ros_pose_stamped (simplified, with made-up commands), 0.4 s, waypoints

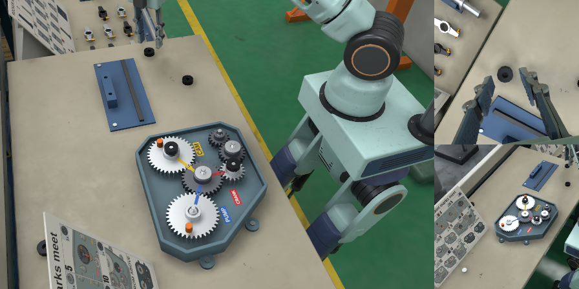R 378 -514 57, -1 0 -100, -74 67 1, 48. Base. Camera 605 551 828, -27 -60 -75, -94 34 7
pose: {position: {x: 0.3777, y: -0.5144, z: 0.0573}, orientation: {x: 0.404, y: -0.915, z: -0.003, w: 0.001}}
gripper: {position: 0.0482}
base: {forward: 0.0000, left: 0.0000, turn_left: 0.000}

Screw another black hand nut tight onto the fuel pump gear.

pose: {position: {x: 0.3834, y: -0.5139, z: 0.0236}, orientation: {x: 0.372, y: -0.928, z: -0.004, w: 0.001}}
